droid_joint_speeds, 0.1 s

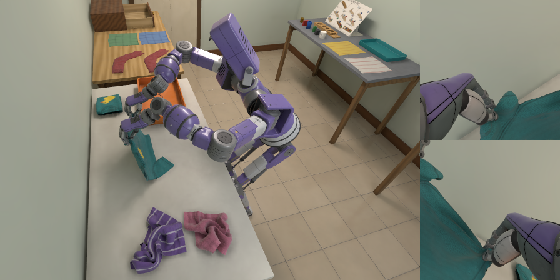R joints -43 143 74 99 49 -60 78, 665 -113 189, 28 0 -96, 96 0 28, 0, tips 16 37 125, 21 50 126, 6 49 125, -12 47 122. L joints 131 36 -86 90 52 -69 61, 687 118 254, 28 0 -96, -96 -1 -28, 0, tips 17 -37 125, 22 -51 126, 5 -48 126, -12 -48 122. Torso joints 342. Base. Camera 598 936 1034, -23 -66 -71, -96 28 5

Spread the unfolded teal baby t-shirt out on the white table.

[0.12, -0.02, 0.06, 0.03, -0.10, -0.03, 0.02, 1.00, 0.000, 0.000, 0.000, 0.000, 0.000, 0.000, 0.000, 0.000, 0.000, 0.000, 0.000, 0.000, 0.14, 0.06, 0.04, 0.14, -0.15, -0.01, 0.08, 1.00, 0.000, 0.000, 0.000, 0.000, 0.000, 0.000, 0.000, 0.000, 0.000, 0.000, 0.000, 0.000, 0.005, 0.000, 0.000, 0.00]
